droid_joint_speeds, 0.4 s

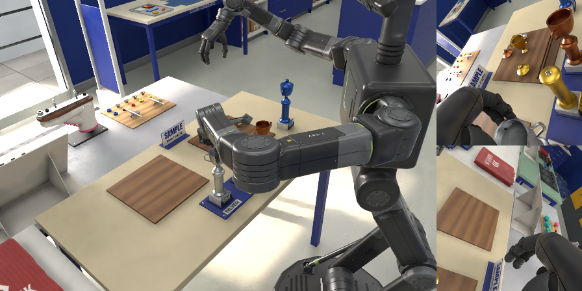R joints 74 57 -39 75 90 -92 -31, 519 -398 376, 1 0 -100, 71 71 0, 69, tips 15 5 124, 23 89 126, 7 88 126, -10 40 66, -21 39 60. L joints 94 31 -103 97 101 -43 -15, 457 9 216, 1 0 -100, -25 97 0, 47, tips 15 -14 124, 24 -76 125, 6 -76 125, -10 -42 57, -21 -41 52. Torso joints 391. Base. Camera 259 957 926, 16 -80 -58, -99 -16 -6

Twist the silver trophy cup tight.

[0.03, -0.01, 0.00, -0.01, 0.00, -0.02, 0.00, 0.28, 0.000, 0.000, 0.000, 0.000, 0.000, 0.000, 0.000, 0.000, 0.000, 0.000, 0.000, 0.000, 0.000, 0.000, 0.000, -0.39, -0.41, 0.62, -0.89, 0.65, -1.30, -2.12, 0.66, 0.000, 0.000, 0.000, 0.000, 0.000, 0.000, 0.001, -0.001, 0.002, -0.002, -0.002, -0.001, -0.001, -0.002, -0.002, -0.010, 0.000, 0.000, 0.000]
